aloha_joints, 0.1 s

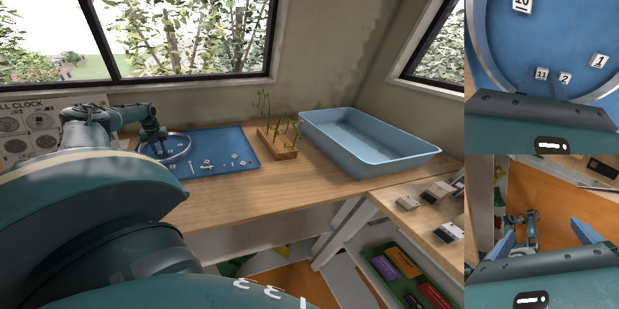R joints 153 58 -115 100 -53 114 -137, 349 -312 404, 0 0 -100, 0 -100 0, 110. L joints 66 86 -88 44 106 -73 13, 282 752 20, 0 0 -100, 84 -55 0, 30. Torso joints 329. Base. Head 45 38. Camera 90 61 490, 56 56 -62, 71 -71 0
[1.151, 1.505, -1.543, 0.774, 1.843, -1.279, 0.219, 0.27, 2.662, 1.014, -2.000, 1.742, -0.930, 1.988, -2.399, 1.00, 0.329, 0.000, 0.000, 0.000, 0.786, 0.664]

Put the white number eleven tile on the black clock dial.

[1.152, 1.505, -1.543, 0.774, 1.843, -1.280, 0.219, 0.10, 2.662, 1.014, -2.000, 1.742, -0.930, 1.988, -2.398, 1.00, 0.329, 0.000, 0.000, 0.000, 0.785, 0.664]
